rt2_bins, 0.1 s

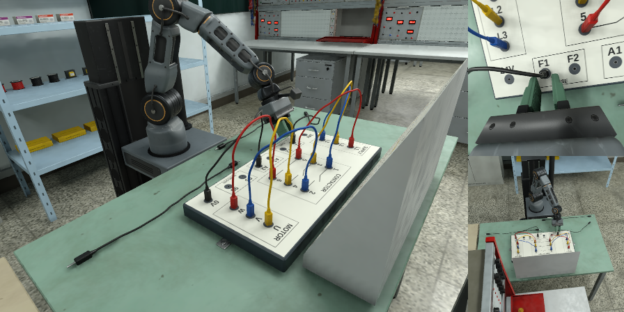R 471 155 67, 51 0 -86, -1 -100 0, 22. Base. Camera 906 -589 431, -59 66 -46, 76 64 -5

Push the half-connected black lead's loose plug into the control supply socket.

0 123 129 134 128 136 123 196 128 128 128
